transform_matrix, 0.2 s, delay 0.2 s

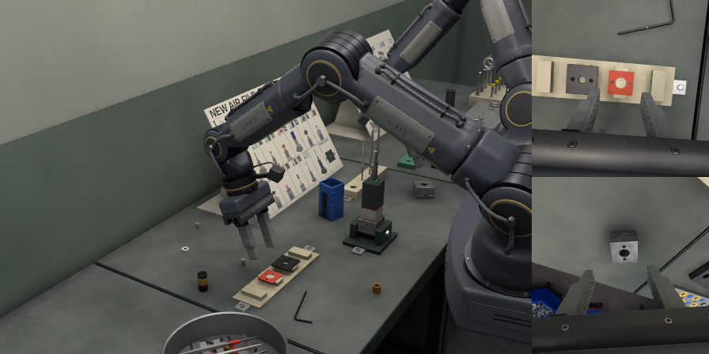R 321 -376 111, -34 -15 -93, 41 -91 0, 61. L 524 119 78, -34 6 -94, 19 98 0, 47. Base. Camera 77 1126 721, 36 -84 -41, -92 -39 -2
right matrix: 0.845 0.411 -0.342 0.321 0.382 -0.912 -0.150 -0.376 -0.373 -0.004 -0.928 0.111; gripper: 0.061
left matrix: -0.924 0.186 -0.336 0.524 0.174 0.983 0.064 0.119 0.342 0.001 -0.940 0.078; gripper: 0.047
base: 0.000 0.000 0.000

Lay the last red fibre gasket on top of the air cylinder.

right matrix: 0.852 0.391 -0.348 0.313 0.363 -0.921 -0.145 -0.385 -0.377 -0.003 -0.926 0.079
left matrix: -0.923 0.186 -0.336 0.524 0.175 0.983 0.063 0.119 0.342 0.000 -0.940 0.078
